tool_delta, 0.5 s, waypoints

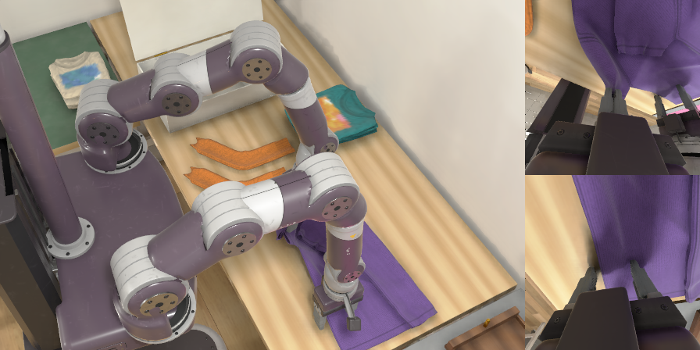R 155 1299 655, 0 100 0, 91 0 42, 63. L 59 1204 833, -25 92 -29, 77 1 -64, 5. Base. Camera 1313, 0 78 63, 100 0 0

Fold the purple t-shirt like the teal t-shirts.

R500500501500500500500 L517510487502501507502 B500500500
